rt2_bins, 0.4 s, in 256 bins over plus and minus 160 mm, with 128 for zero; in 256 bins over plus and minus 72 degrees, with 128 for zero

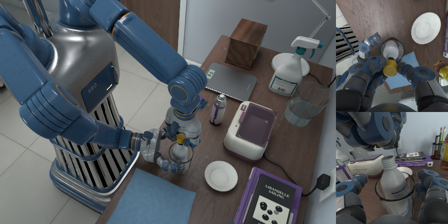R 554 -101 900, 95 30 -3, 28 -93 -24, 90, tips 0 -57 116, 15 56 118, -15 56 117. L 568 -102 981, 0 -1 -100, 96 -27 0, 16, tips 0 20 115, 16 -19 117, -16 -19 117. Camera 720 -500 1631, -28 56 -78, 88 47 1

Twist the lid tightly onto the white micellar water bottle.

0 128 128 128 128 128 128 56 128 128 128 128 128 128 128 128 128 128 128 131 128 128 128 253 128 128 128 128 128 128 128 128 128
